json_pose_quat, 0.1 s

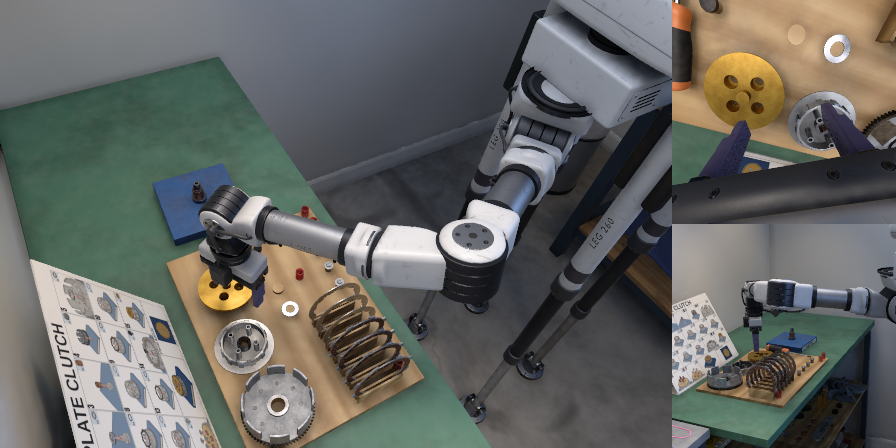R 794 -91 96, 0 -1 -100, -51 86 0, 80. Base. Camera 932 410 933, -35 -52 -78, -87 49 7
{"arm": {"position": [0.794, -0.091, 0.096], "rotation": [0.002, 0.263, -0.965, 0.002], "gripper": 0.080}, "base": [0.000, 0.000, 0.000]}

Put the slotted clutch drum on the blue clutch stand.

{"arm": {"position": [0.799, -0.037, 0.095], "rotation": [0.002, 0.246, -0.969, -0.002]}}
